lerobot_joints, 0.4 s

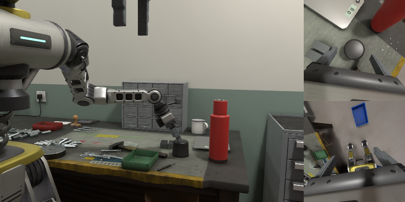R joints 129 15 -90 93 -52 97 -99, 341 0 1198, 0 0 -100, 0 -100 0, 110. L joints -35 48 40 96 55 -61 5, 313 612 825, 45 20 -87, 42 -91 0, 98. Torso joints 424. Camera 520 -464 1112, -28 95 -12, 96 29 1
{"right_j1.pos": 128.7, "right_j2.pos": 14.6, "right_j3.pos": -90.5, "right_j4.pos": 92.9, "right_j5.pos": -52.0, "right_j6.pos": 96.8, "right_j7.pos": -99.5, "right_grip.pos": 100, "left_j1.pos": -34.7, "left_j2.pos": 48.4, "left_j3.pos": 40.0, "left_j4.pos": 95.7, "left_j5.pos": 54.8, "left_j6.pos": -61.3, "left_j7.pos": 4.8, "left_grip.pos": 89, "t1.pos": 423.6}

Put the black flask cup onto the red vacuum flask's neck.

{"right_j1.pos": 128.7, "right_j2.pos": 14.6, "right_j3.pos": -90.5, "right_j4.pos": 93.0, "right_j5.pos": -52.0, "right_j6.pos": 96.8, "right_j7.pos": -99.4, "right_grip.pos": 100, "left_j1.pos": -25.8, "left_j2.pos": 49.4, "left_j3.pos": 29.2, "left_j4.pos": 84.8, "left_j5.pos": 53.2, "left_j6.pos": -54.4, "left_j7.pos": 2.5, "left_grip.pos": 89, "t1.pos": 423.6}
